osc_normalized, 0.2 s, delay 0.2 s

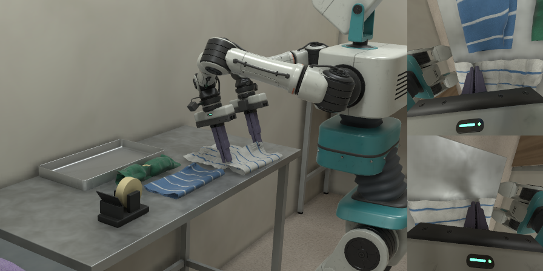R 433 -117 861, -34 4 -94, -94 2 34, 2. L 433 98 859, -34 -3 -94, 94 -2 -34, 3. Base. Camera -444 1627 1446, 51 -81 -28, -84 -54 3

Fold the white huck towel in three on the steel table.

[0.000, 0.000, 0.000, 0.000, 0.000, 0.000, 0.92, -0.001, 0.000, -0.003, 0.000, 0.000, 0.000, 0.91, 0.000, 0.000, 0.000]
